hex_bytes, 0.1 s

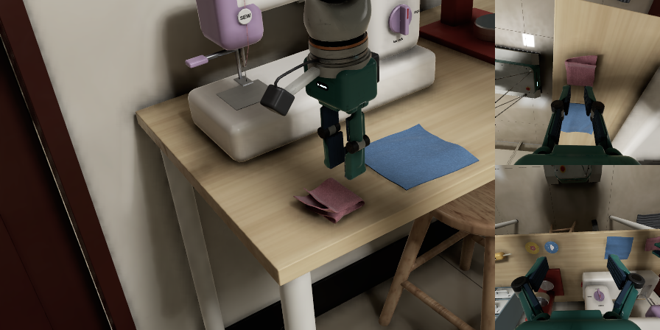R 388 225 681, 0 100 0, -88 0 -47, 96. L 66 401 606, 0 100 0, -58 0 82, 24. Camera 1214, -7 54 84, 99 13 0

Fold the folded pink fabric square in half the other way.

8008008008008008000007FF81585B7FF8017E9C0B
